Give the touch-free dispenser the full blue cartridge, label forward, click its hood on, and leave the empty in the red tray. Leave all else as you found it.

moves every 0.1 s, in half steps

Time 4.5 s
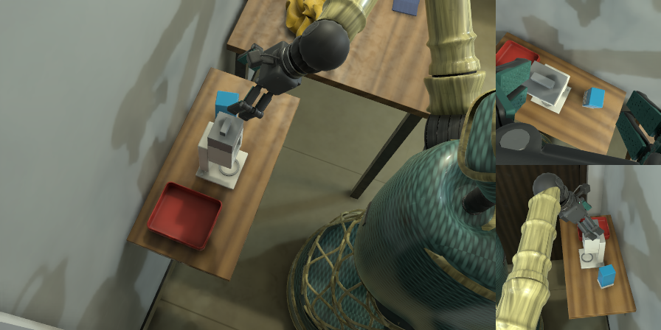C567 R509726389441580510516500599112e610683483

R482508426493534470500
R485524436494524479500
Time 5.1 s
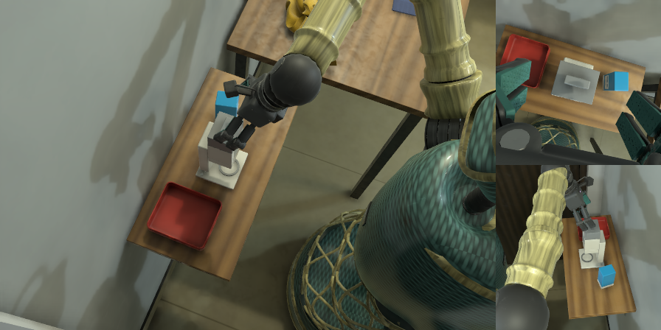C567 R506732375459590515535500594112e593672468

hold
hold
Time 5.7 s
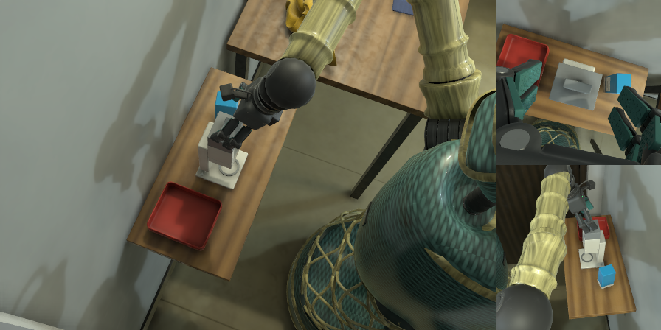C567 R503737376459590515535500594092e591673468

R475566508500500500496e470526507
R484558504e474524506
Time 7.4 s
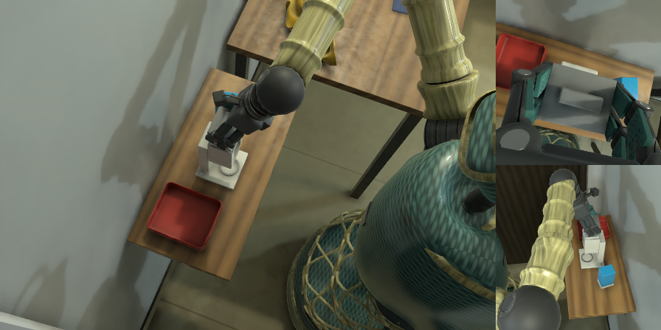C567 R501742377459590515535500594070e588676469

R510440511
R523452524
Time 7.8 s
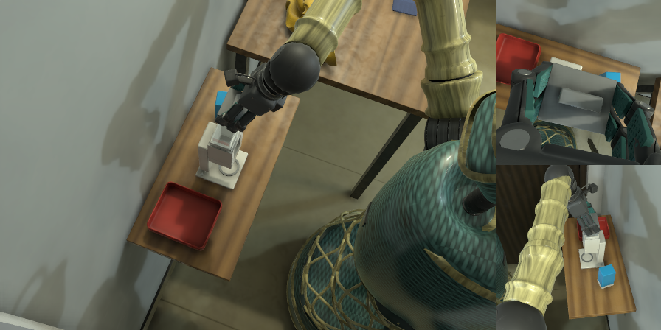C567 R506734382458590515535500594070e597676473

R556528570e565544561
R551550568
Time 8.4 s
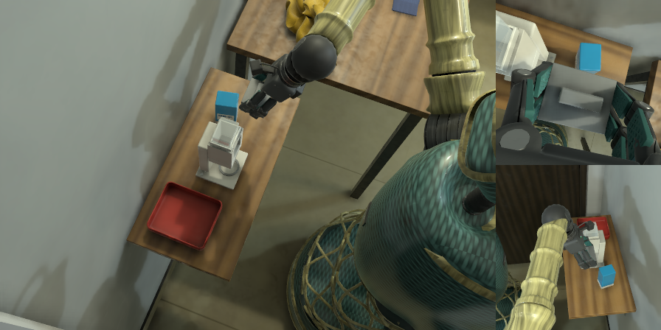C567 R520756402459590515535500594070e612692490

R507598528e494550528
R500600522e487546522
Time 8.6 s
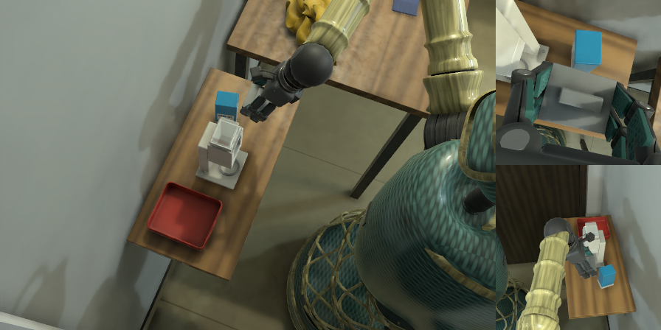C567 R520764405459590515535500594070e612697494

R497600515501500502500e480542517
R496598509e475540513
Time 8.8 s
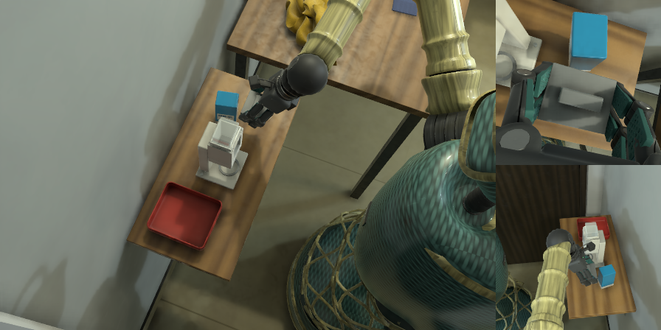C567 R520776406459590515535500594070e609702496

R494586505e471536508
R495572503
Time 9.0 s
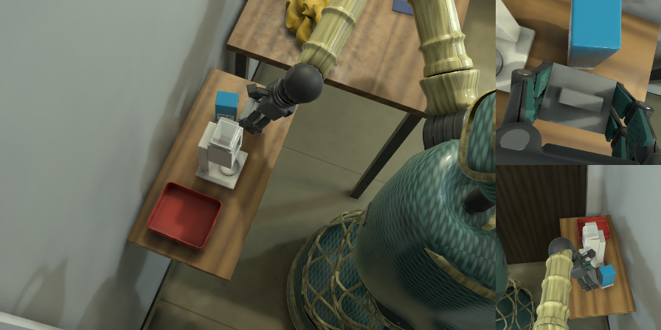C567 R519787407459590515535500594070e606706497

R496550500
R499534498
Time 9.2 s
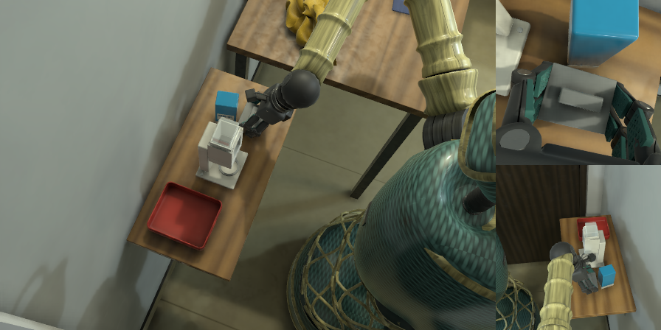C567 R519792407459590515535500594070e604709497

R502518499
R500510500
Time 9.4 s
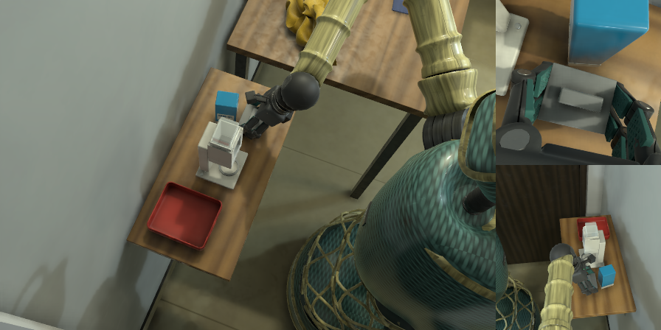C567 R519794407459590515535500594070e603709497

R500506500
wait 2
R500502500
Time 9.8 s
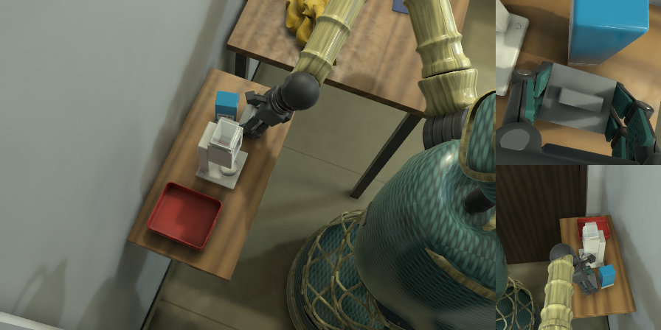C567 R519794407459590515535500594070e603709497

R500500500500500500522
hold
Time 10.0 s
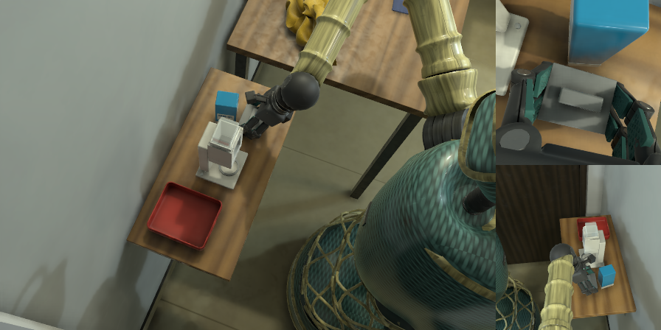C567 R519794407459590515535500594076e603709497

R500498500
hold
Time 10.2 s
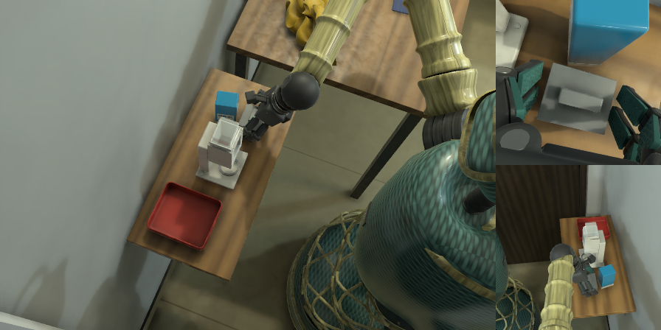C567 R519794407459590515535500594092e603709497

hold
hold
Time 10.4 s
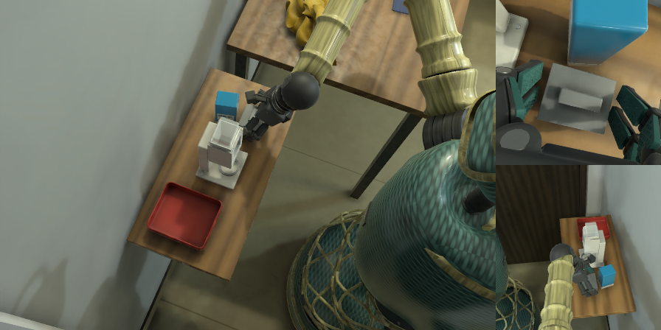C567 R519794407459590515535500594092e603709497

R499482498
R499462498
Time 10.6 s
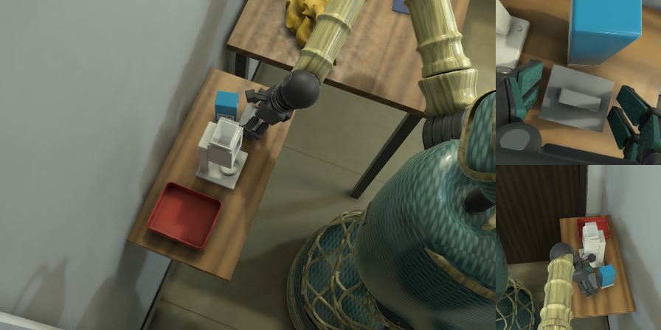C567 R519792407459590515535500594092e604709497

R501436497
R503414496e530470493
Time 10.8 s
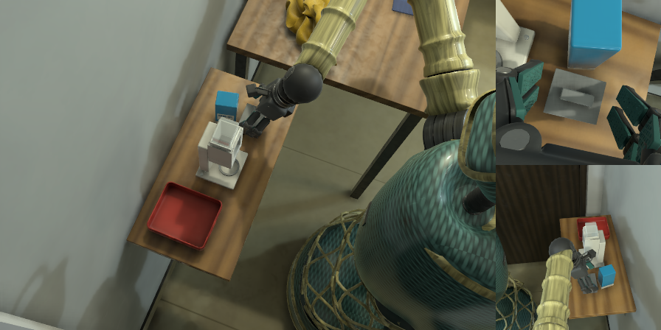C567 R519783407458590515535500594092e606706496

R504402494e531466491
R503400487502500499497e522460486
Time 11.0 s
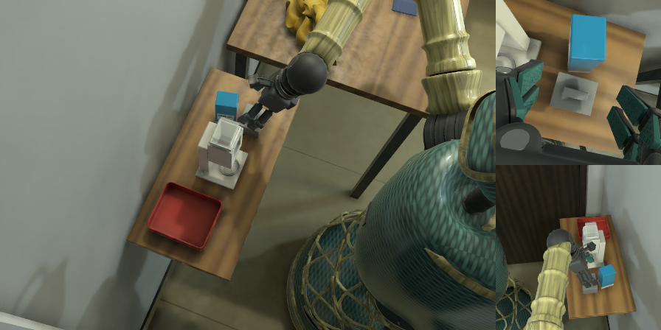C567 R519772406458590515535500594091e610702496

R497398481
R493398477500500500497
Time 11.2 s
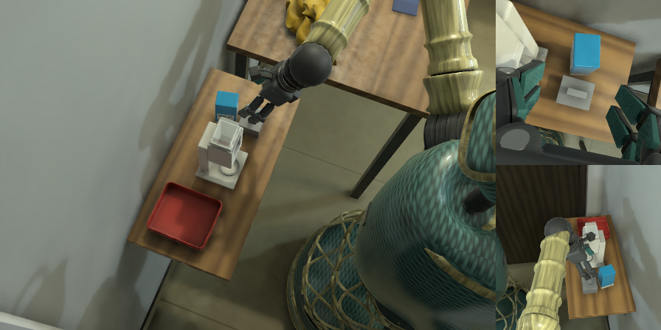C567 R519761404458590515534500594086e612697493

R487402471
R484406463500500500496
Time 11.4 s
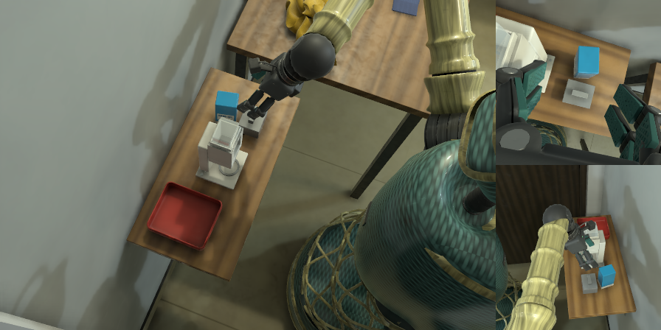C567 R518751401458590515534500594083e612692490

R475414452e472450458
R470424441500500500497e458450452
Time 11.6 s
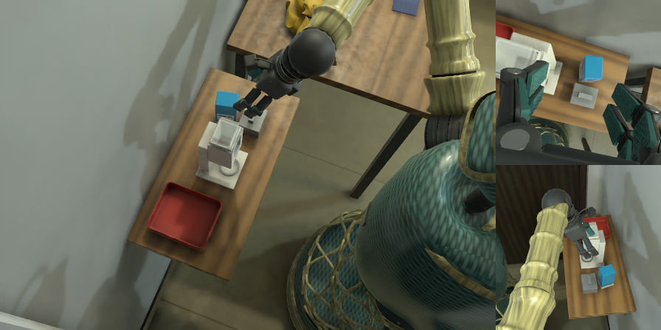C567 R516743397458590515535500594082e609686486

R460442431e444448443
R452462423e434450437
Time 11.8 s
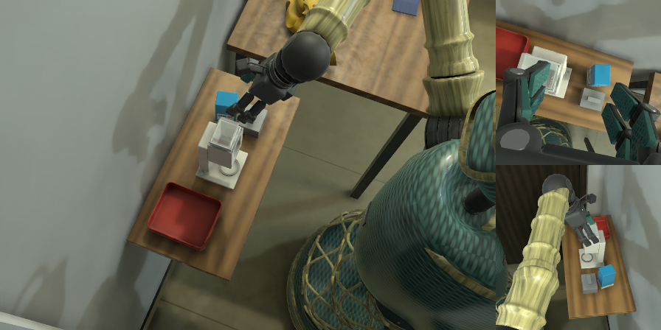C567 R511736390458590515535500594078e604680480

R451492426e431464439
R457518437500500500500
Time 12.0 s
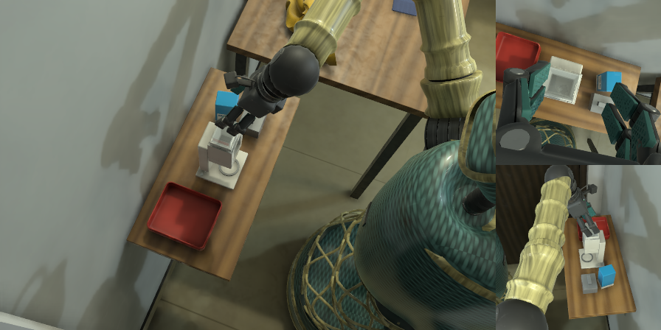C567 R505735380459590516535500594078e596676473

R473536460
R486544480
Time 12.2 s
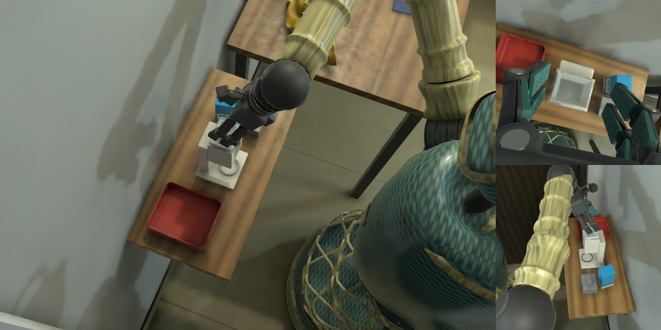C567 R502740376459590516535499594078e590674468

R495540496
R500534500
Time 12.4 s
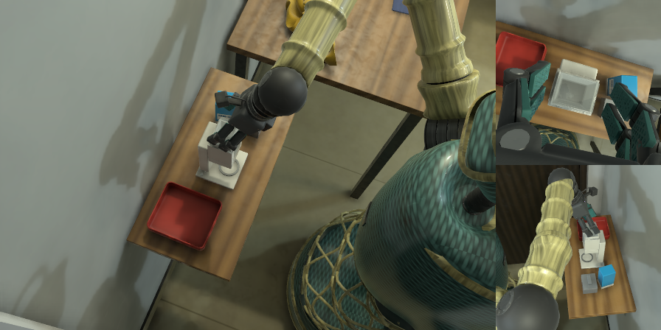C567 R502744376459590516535500594078e588675468

R502524499
R500512500
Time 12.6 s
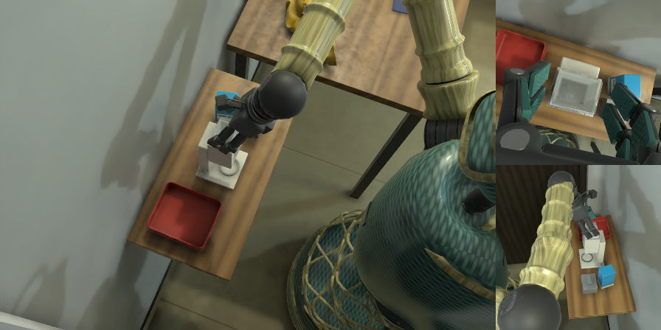C567 R502746376459590516535500594078e588676468

R500504500
hold
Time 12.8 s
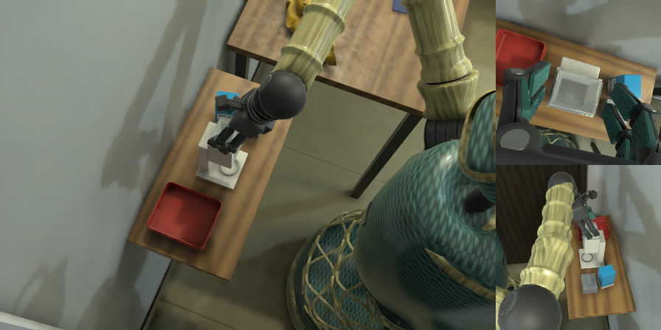C567 R502747376459590515535500594078e587676468

R499500498500500500462
hold
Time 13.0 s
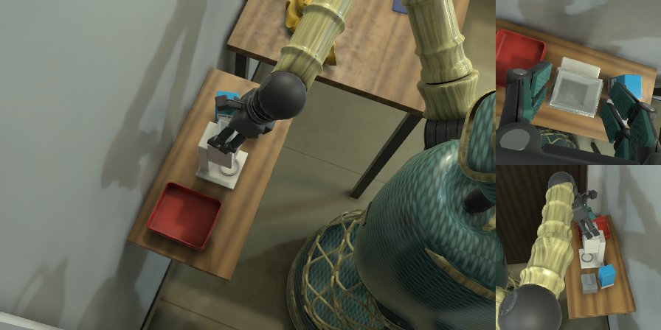C567 R502747376459590515535500594067e587676468

R500500500
hold
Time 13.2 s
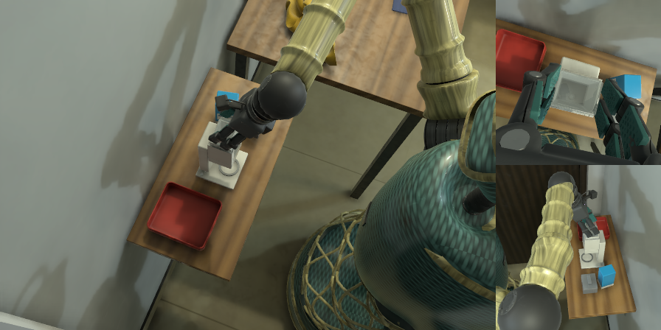C567 R502746376459590516535500594055e587676468

hold
hold
R502484499
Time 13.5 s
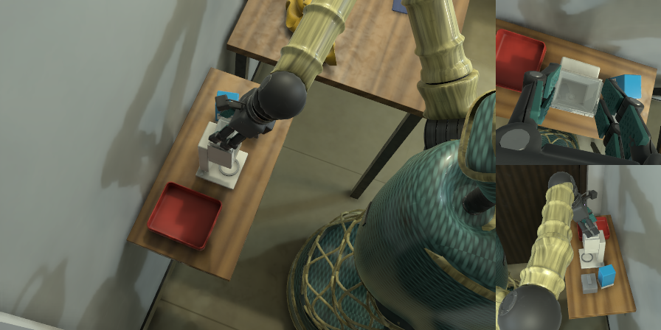C567 R502747376459590516535500594055e587676468

R502462499
R500434500e517488498
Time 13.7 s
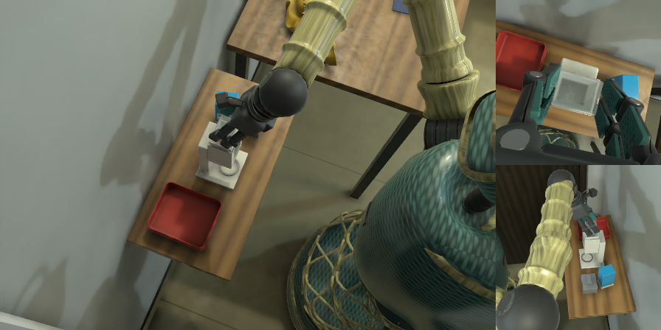C567 R502743376458590515535500594055e589675468

R499416498e518486495
R500414500
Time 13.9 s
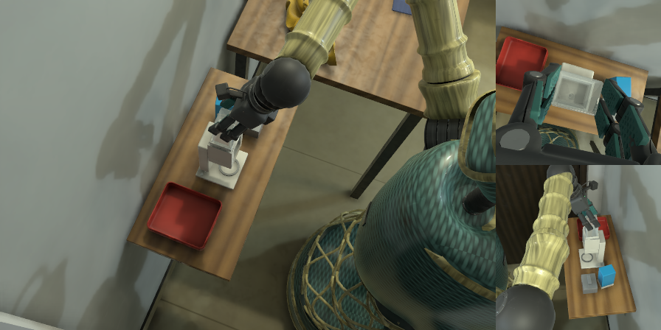C567 R502736376458590515535500594055e591673468

R500422496
R491440482
